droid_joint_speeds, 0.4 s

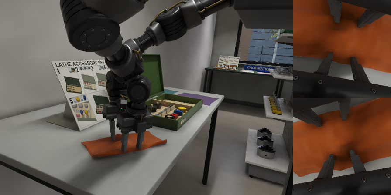R joints 64 -14 -125 38 -53 12 3, 489 12 15, -12 7 -99, 52 85 0, 40. L joints 56 10 -107 85 -55 -36 126, 408 56 15, 13 -8 -99, -52 -85 0, 46. Torso joints 946. Base. Camera 67 647 348, 44 -87 -23, -88 -46 7

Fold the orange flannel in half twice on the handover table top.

[0.01, 0.04, 0.03, 0.08, 0.01, -0.05, 0.01, 0.56, 0.00, 0.00, 0.00, 0.00, 0.00, 0.00, 0.00, 0.59, 0.000, 0.000, 0.000, 0.000]
